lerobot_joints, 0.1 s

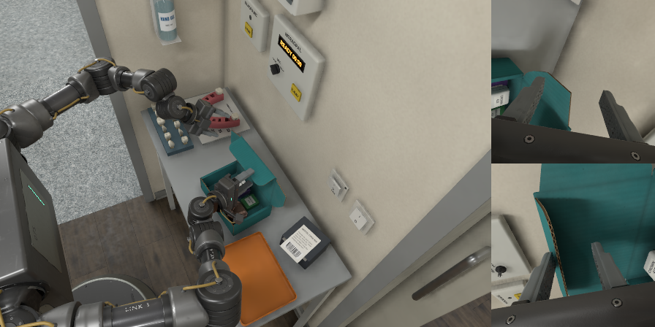R joints 85 17 -118 97 26 -61 -7, 695 -4 188, 93 32 -15, -11 -14 -98, 46. L joints 82 36 -70 100 -72 -44 57, 698 225 213, 76 -6 -64, 64 19 74, 70. Torso joints 740. Base. Camera 354 -543 1122, 31 51 -80, 89 -45 5
{"right_j1.pos": 84.8, "right_j2.pos": 17.0, "right_j3.pos": -117.9, "right_j4.pos": 97.4, "right_j5.pos": 26.3, "right_j6.pos": -60.7, "right_j7.pos": -7.5, "right_grip.pos": 42, "left_j1.pos": 81.6, "left_j2.pos": 36.1, "left_j3.pos": -69.9, "left_j4.pos": 99.7, "left_j5.pos": -72.3, "left_j6.pos": -44.4, "left_j7.pos": 57.4, "left_grip.pos": 63, "t1.pos": 740.0, "forward.pos": 0.0, "left.pos": 0.0, "turn_left.pos": 0.0}

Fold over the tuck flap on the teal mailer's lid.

{"right_j1.pos": 80.4, "right_j2.pos": 19.6, "right_j3.pos": -102.6, "right_j4.pos": 97.7, "right_j5.pos": 0.4, "right_j6.pos": -58.7, "right_j7.pos": 2.6, "right_grip.pos": 42, "left_j1.pos": 81.6, "left_j2.pos": 36.2, "left_j3.pos": -69.9, "left_j4.pos": 99.6, "left_j5.pos": -72.1, "left_j6.pos": -44.3, "left_j7.pos": 57.2, "left_grip.pos": 63, "t1.pos": 739.8, "forward.pos": 0.0, "left.pos": 0.0, "turn_left.pos": 0.0}
